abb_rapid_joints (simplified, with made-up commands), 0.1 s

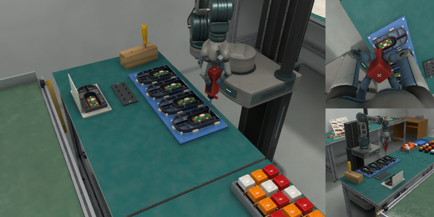R joints 46 -111 -9 124 1 65 139, 290 126 1007, 1 0 -100, 27 -96 0, 35, tips 0 -27 156, 26 0 157, 0 27 156, -28 0 156. Torso joints 581. Base. Camera 936 941 1675, -37 -69 -62, -88 47 -1
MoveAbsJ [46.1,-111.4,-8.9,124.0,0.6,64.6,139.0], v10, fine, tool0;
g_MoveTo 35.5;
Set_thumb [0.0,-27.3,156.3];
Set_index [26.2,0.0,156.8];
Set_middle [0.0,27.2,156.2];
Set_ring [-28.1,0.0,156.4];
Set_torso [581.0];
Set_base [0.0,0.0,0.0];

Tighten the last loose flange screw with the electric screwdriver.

MoveAbsJ [45.7,-111.1,-9.8,123.2,0.5,66.2,136.7], v40, fine, tool0;
g_MoveTo 20.4;
Set_thumb [0.0,-6.8,146.8];
Set_index [-7.8,-9.0,135.8];
Set_middle [1.0,1.2,142.2];
Set_ring [5.0,-9.0,137.4];
Set_base [-0.2,0.0,0.0];
